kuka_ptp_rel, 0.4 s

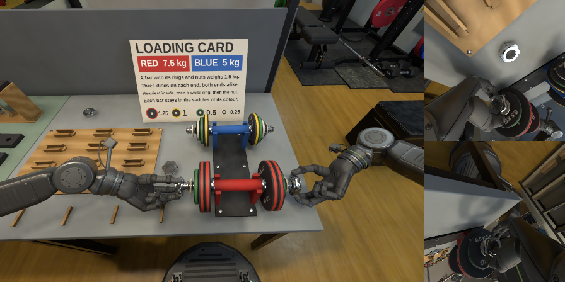R joints 42 77 -58 103 142 -87 128, 303 -240 883, 1 100 1, -75 1 -66, 44, tips 15 17 124, 24 75 125, 7 77 125, -10 43 56, -22 41 51. L joints 56 72 -76 132 107 -40 129, 303 83 884, 0 -100 0, 5 0 100, 44, tips 16 -16 124, 24 -75 125, 7 -76 125, -10 -43 56, -22 -42 51. Torso joints 241. Base. Head -2 47. Camera 114 -3 1322, 62 -2 -79, -3 -100 0

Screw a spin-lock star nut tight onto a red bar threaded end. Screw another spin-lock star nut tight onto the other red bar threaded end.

R: PTP_REL {A1 0.52, A2 -0.21, A3 0.29, A4 -0.46, A5 0.15, A6 -0.66, A7 0.48}
R: GRIP(29.1)
R: SET_thumb({thumb_x -2.3, thumb_y -17.5, thumb_z 4.1})
R: SET_index({index_x 0.3, index_y 8.0, index_z 1.5})
R: SET_middle({middle_x -0.1, middle_y 9.2, middle_z 2.7})
L: PTP_REL {A1 0.54, A2 0.12, A3 0.47, A4 0.17, A5 0.47, A6 -0.55, A7 0.43}
L: GRIP(30.4)
L: SET_thumb({thumb_x -1.2, thumb_y 17.3, thumb_z 4.0})
L: SET_index({index_x 0.6, index_y -8.4, index_z 1.6})
L: SET_middle({middle_x 0.2, middle_y -8.1, middle_z 2.4})
